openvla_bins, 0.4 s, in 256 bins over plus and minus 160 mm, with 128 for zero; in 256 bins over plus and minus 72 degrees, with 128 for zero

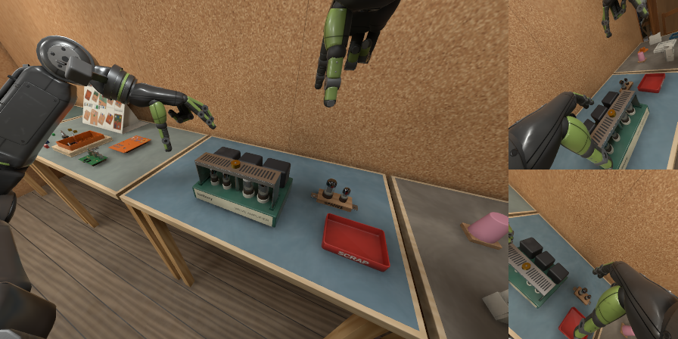R 118 -131 277, 0 80 60, 24 -58 78, 96, tips 15 -12 123, 24 105 124, 6 106 125, -10 40 67, -21 39 60. L -157 -85 416, 32 76 57, -81 53 -24, 96, tips 15 12 123, 24 -105 124, 6 -106 125, -10 -40 66, -21 -39 60. Camera 447, 0 -80 -60

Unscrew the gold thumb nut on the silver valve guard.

128 128 128 128 128 128 255 128 128 128 128 128 128 128 128 128 128 128 128 128 128 128 166 123 133 128 122 146 255 128 128 128 128 128 128 128 128 128 128 128 128 128 128 128
